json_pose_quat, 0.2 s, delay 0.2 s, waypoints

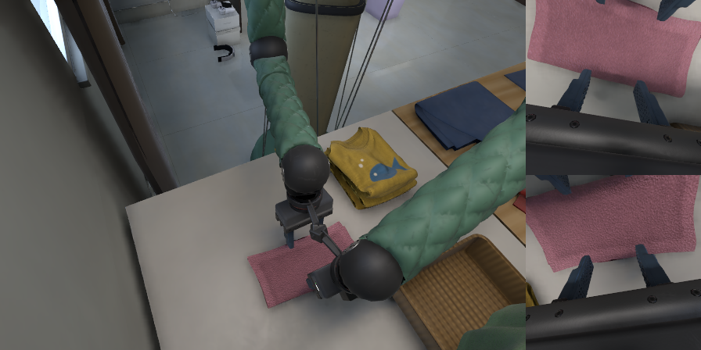R 764 -39 69, 21 12 -97, 51 -86 0, 58. L 848 9 70, -21 -13 -97, -51 86 0, 59. Base. Camera 1041 -117 716, -56 -4 -83, -10 99 2
{"right": {"position": [0.764, -0.039, 0.069], "rotation": [0.032, -0.957, -0.264, -0.117], "gripper": 0.058}, "left": {"position": [0.848, 0.009, 0.070], "rotation": [0.118, 0.265, -0.956, 0.034], "gripper": 0.059}, "base": [0.000, 0.000, 0.000]}

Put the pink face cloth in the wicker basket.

{"right": {"position": [0.768, -0.038, 0.045], "rotation": [0.023, -0.951, -0.284, -0.120]}, "left": {"position": [0.844, 0.007, 0.045], "rotation": [0.106, 0.288, -0.951, 0.045], "gripper": 0.060}}
